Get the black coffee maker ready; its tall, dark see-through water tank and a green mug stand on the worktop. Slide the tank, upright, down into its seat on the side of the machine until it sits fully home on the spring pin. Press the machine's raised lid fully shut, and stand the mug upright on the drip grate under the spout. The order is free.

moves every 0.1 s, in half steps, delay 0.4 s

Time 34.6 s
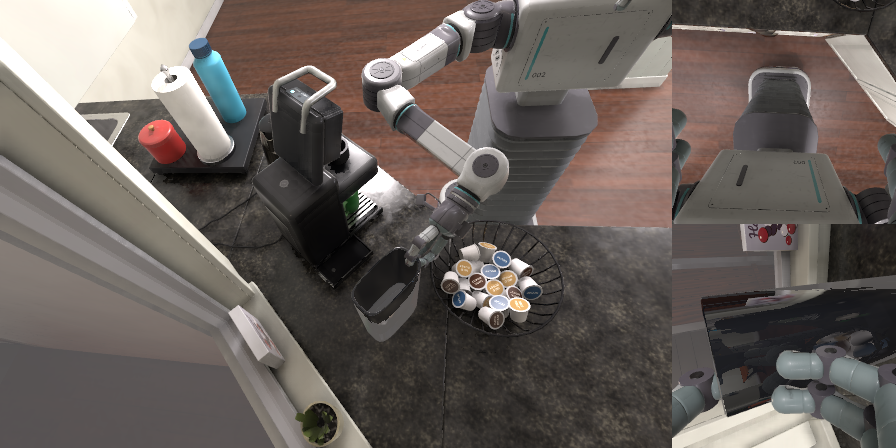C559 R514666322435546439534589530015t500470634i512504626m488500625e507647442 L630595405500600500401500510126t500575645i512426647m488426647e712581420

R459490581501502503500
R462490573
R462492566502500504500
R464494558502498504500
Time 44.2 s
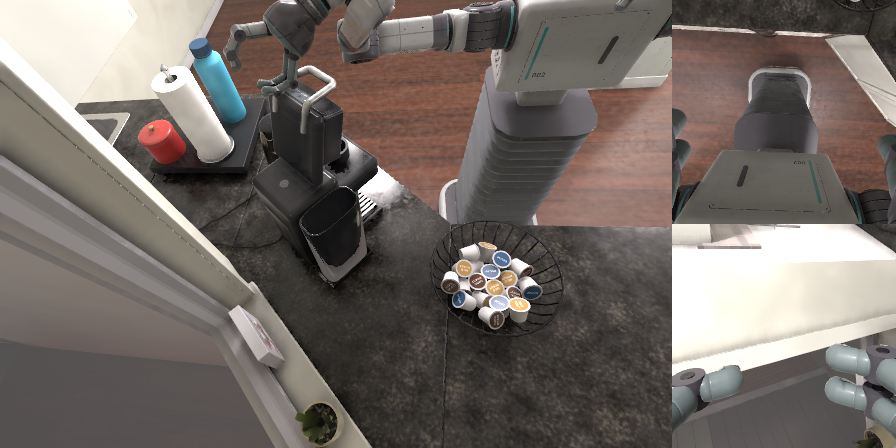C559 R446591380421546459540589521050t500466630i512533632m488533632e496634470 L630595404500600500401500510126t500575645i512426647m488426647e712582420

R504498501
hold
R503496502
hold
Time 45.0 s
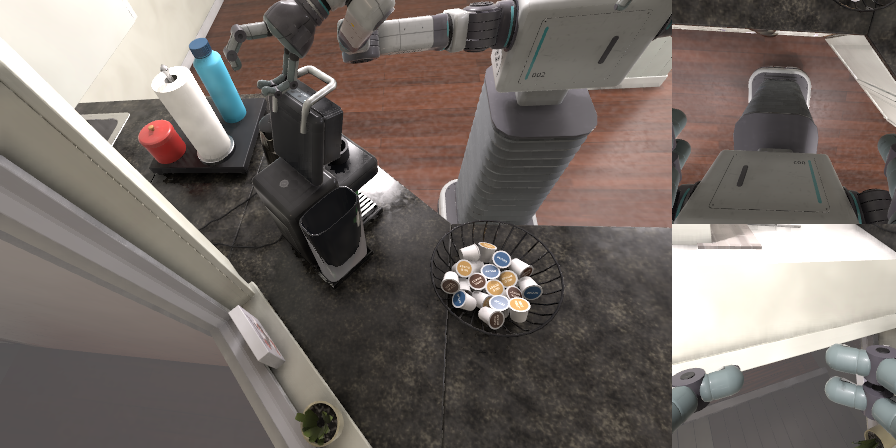C559 R446591380421545459540589521050t500466630i512533632m488533632e496634470 L630595405500600500401500510126t500575645i512426647m488426647e712582420

R527546525
R542538537499500497500
R555530548501500496500
R556538549503500495500
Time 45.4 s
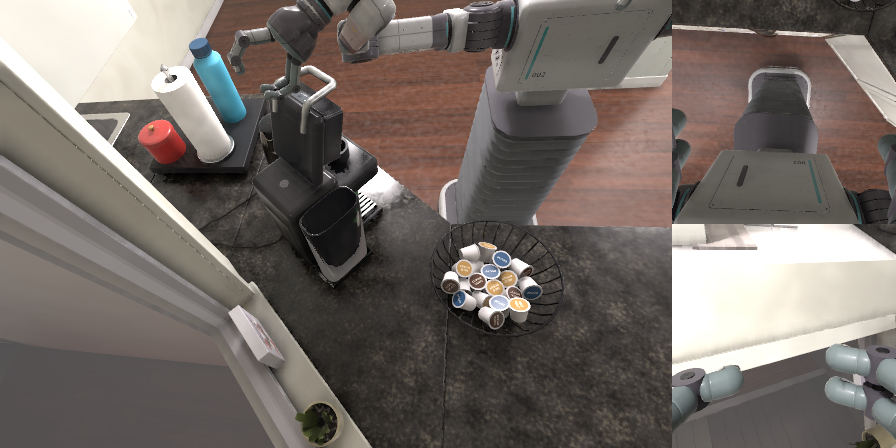C559 R447595381421545459540589521050t500466630i512533632m488533632e495636473 L630595405500600500401500510126t500575645i512426647m488426647e712582420

R551544546i500504501
R548550544502500497500i500505501m500503501
R546552542502500497500
R546556542502500497500i500503500m500501500
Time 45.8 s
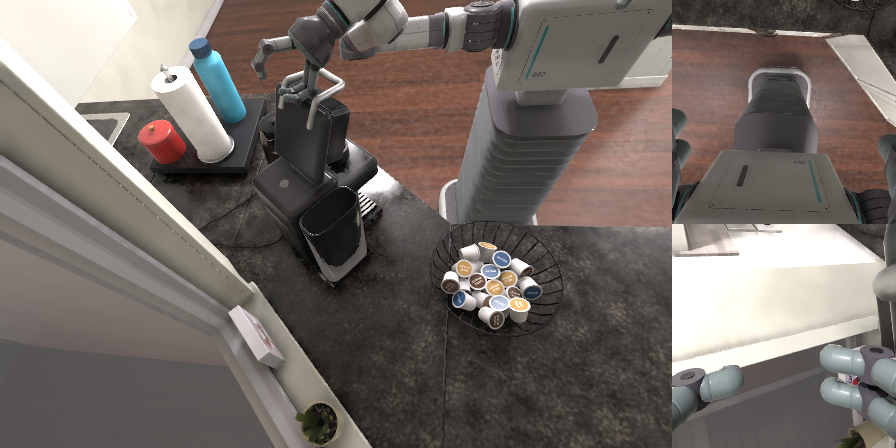C559 R455603388421546459541589521047t500466630i512530631m488531631e494640483 L630595405500600500401500510126t500575645i512426647m488426647e712582420

R543558540502500497500m500499500
R539562535502500497500
R532566528502500497500
R525562521502500497500
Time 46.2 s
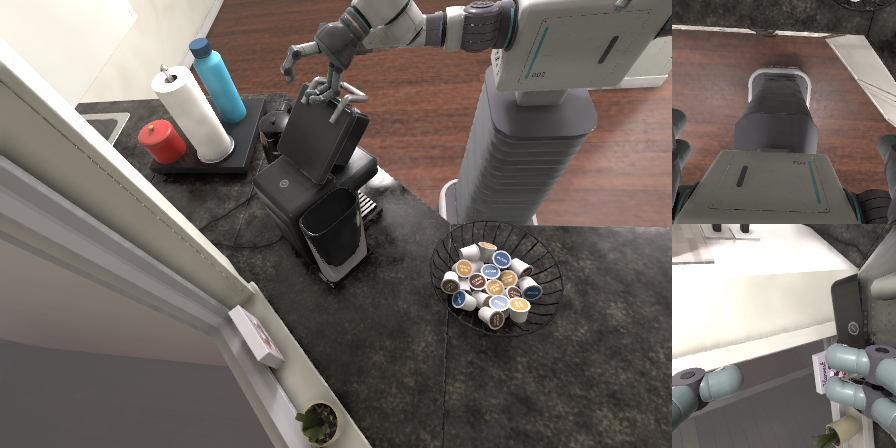C559 R464613397423549460543587522050t500466630i512533632m488534632e493644494 L630596404500600500401500510126t500575645i512426647m488426647e712582420

R516554515
R511538509501500498500i500499500e505510522
R507526507499500497500e505510511
R508520505
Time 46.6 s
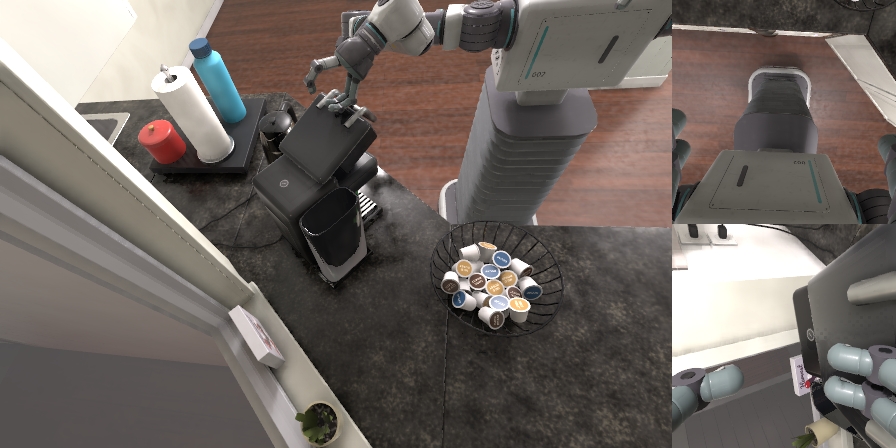C559 R472627404423551461545586523050t500466630i512535632m488533632e495647506 L630595405500600500401500510126t500575645i512426647m488426647e712582420

R507520504501500498500
R507520504
R504518505i500499500
R504510505
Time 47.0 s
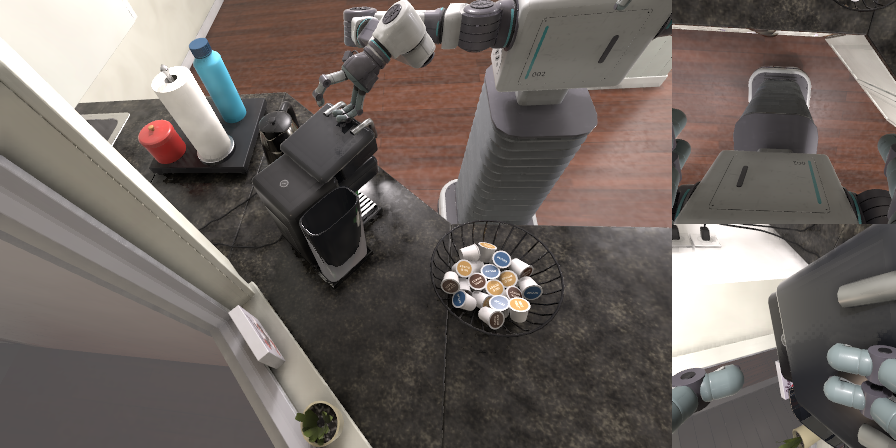C559 R474636406424552461546585524050t500466630i512534632m488533632e497648512 L630595405500600500401500510126t500575645i512426647m488426647e712582420

hold
Ri500501500m500501500
hold
R502496501t500498503i500505504m500505504
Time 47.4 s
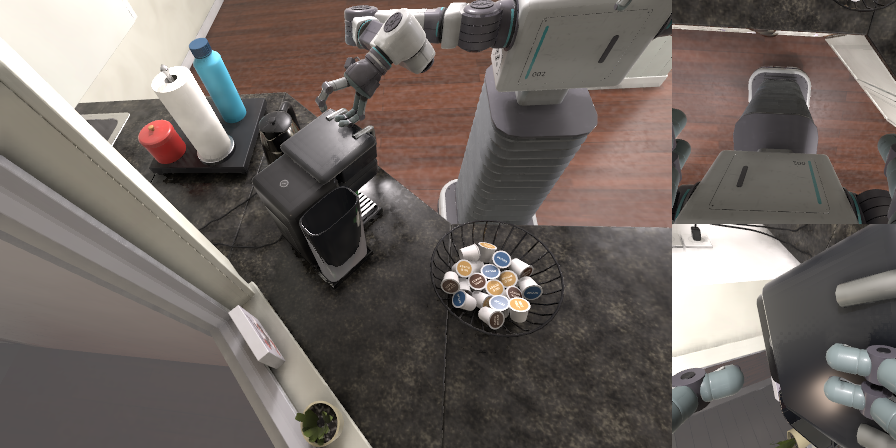C559 R475641407425553461547585524050t500466630i512534632m488533632e497649514 L630595405500600500401500510126t500575645i512426647m488426647e712582420

R502478501t500494509i500512513m500513513
R502458501t500486514i500515515m500515515
R500434500t500486511i500517511m500517511
R499420497i500508504m500508504
R498414496i500502500m500502500
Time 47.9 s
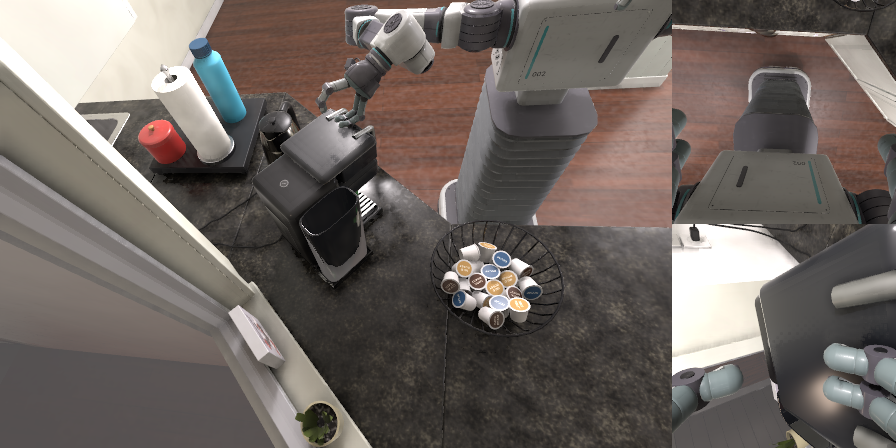C559 R475641407425553461547585524052t500465632i512534634m488534634e497649514 L630595405500600500401500510126t500575645i512426647m488426647e712582420

R496418495
R497436498t500499500
R498456499
R499476502
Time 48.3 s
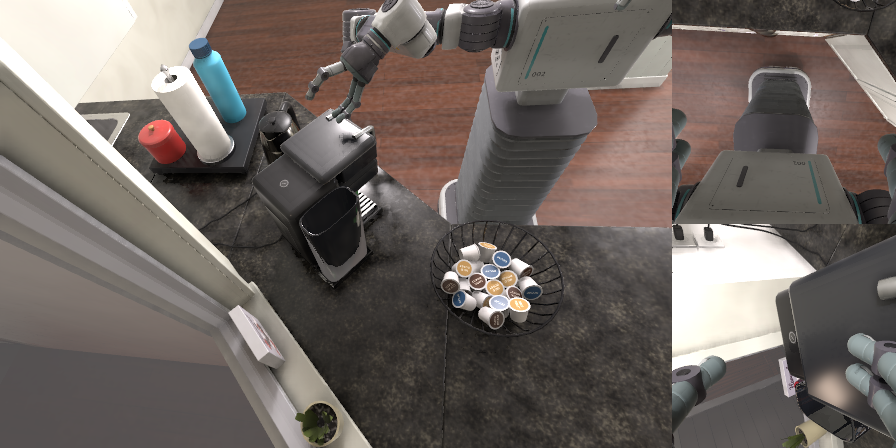C559 R474628406425553461547585524085t500450646i512552648m488552648e496647509 L630595405500600500401500510126t500575645i512426647m488426647e712582420

hold
hold
R505496503
hold
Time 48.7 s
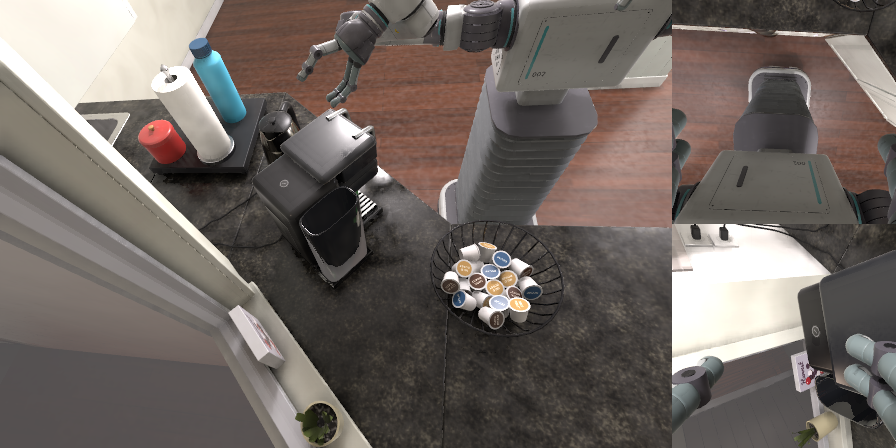C559 R473617405425553461547585524084t500449646i512550647m488550647e494645500 L630595405500600500401500510126t500575645i512426647m488426647e712582420

hold
hold
hold
hold
hold
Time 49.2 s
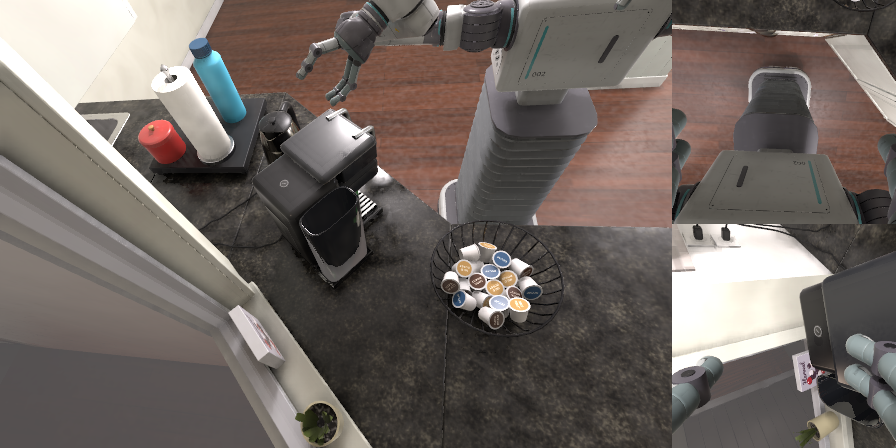C559 R473617405425553461547585524085t500449646i512550647m488550647e494645500 L630595405500600500401500510126t500575645i512426647m488426647e712582420

hold
hold
hold
hold
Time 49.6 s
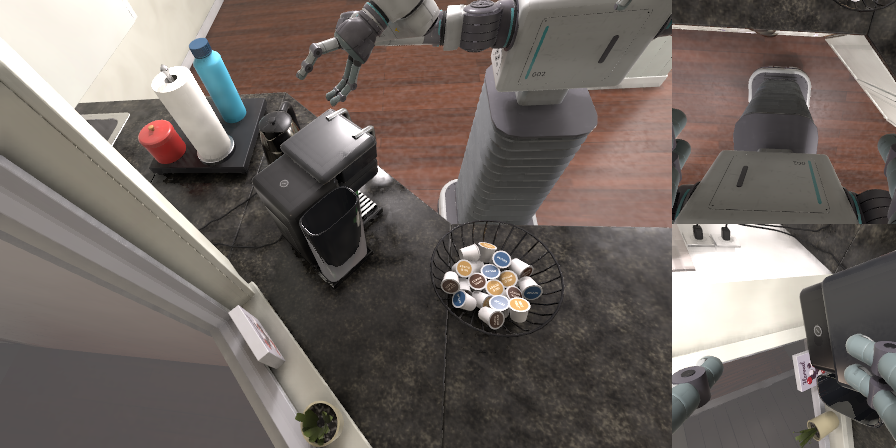C559 R473617405425553461547585524085t500449646i512550647m488550647e494645500 L630595405500600500401500510126t500575645i512426647m488426647e712582420

hold
hold
hold
hold
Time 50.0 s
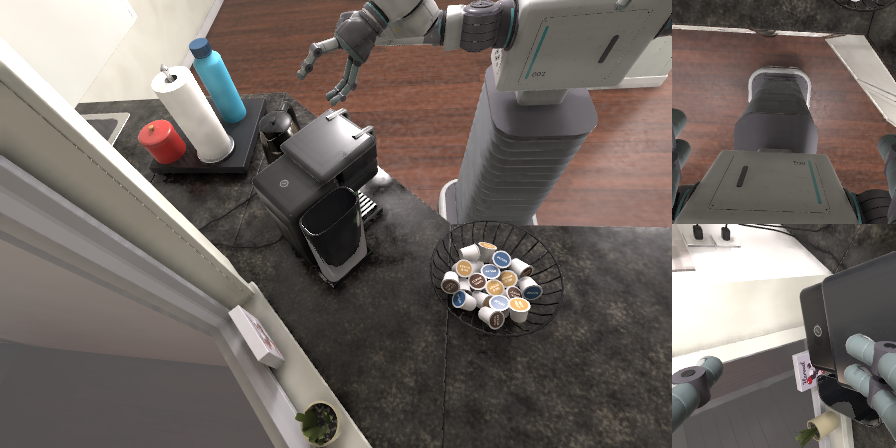C559 R473617405425553461547585524085t500449646i512550647m488550647e494645500 L630595405500600500401500510126t500575645i512426647m488426647e712582420

done
